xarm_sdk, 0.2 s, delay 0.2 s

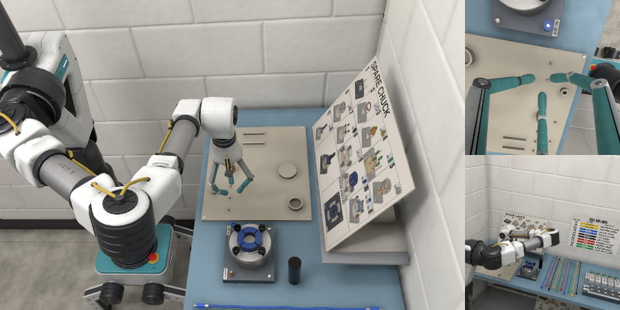R 461 -111 84, 0 0 -100, -93 36 0, 29, tips 0 -21 199, 18 10 199, -19 10 200. Base. Camera 591 -821 1073, -10 64 -76, 99 5 -9
arm.set_servo_cartesian([461.3, -110.5, 84.0, 179.9, 0.2, -110.8])
arm.set_gripper_position(141)
arm.move_thumb(0.0, -20.7, 199.5)
arm.move_index(18.1, 10.2, 199.4)
arm.move_middle(-18.6, 10.3, 199.5)
base.move(0.0, 0.0, 0.0)

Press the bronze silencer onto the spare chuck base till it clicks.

arm.set_servo_cartesian([452.1, -15.0, 84.1, 179.8, 0.1, -137.6])
arm.move_thumb(0.0, -20.3, 198.9)
arm.move_index(17.5, 10.3, 199.5)
arm.move_middle(-18.7, 10.8, 200.2)
